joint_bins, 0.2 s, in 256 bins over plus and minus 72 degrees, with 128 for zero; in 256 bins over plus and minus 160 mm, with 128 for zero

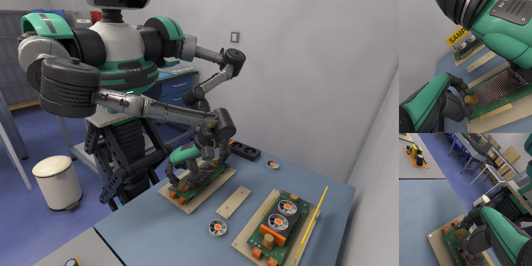R joints 89 15 -108 75 110 -102 -149, 407 -75 53, 0 1 -100, -88 -48 0, 26, tips 15 26 124, 24 68 126, 7 67 125, -10 40 66, -22 39 59. L joints 74 46 -98 127 28 -82 96, 402 85 54, 0 -1 -100, -100 -10 0, 26, tips 15 -27 124, 24 -67 125, 6 -67 125, -10 -40 66, -21 -39 60. Torso joints 317. Base. Camera 753 -405 471, -57 67 -47, 76 66 1

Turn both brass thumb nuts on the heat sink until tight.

129 125 126 132 119 125 113 69 128 128 128 128 128 128 128 128 128 128 128 128 128 128 128 125 119 131 123 131 111 146 67 128 128 128 128 128 128 128 128 128 128 128 128 128 128 128 128 128 128 128
